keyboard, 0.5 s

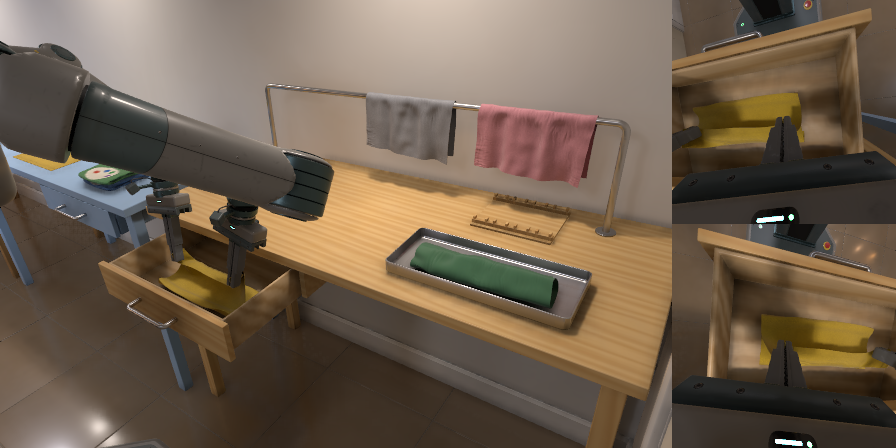R -298 671 976, -26 96 -6, -77 -17 61, 2. L -470 666 1099, 2 96 -28, -80 18 57, 2. Base. Camera 1419, -4 48 88, 100 8 0

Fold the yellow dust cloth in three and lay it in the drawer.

R> a16 f26 s20 L> a16 f30 s21
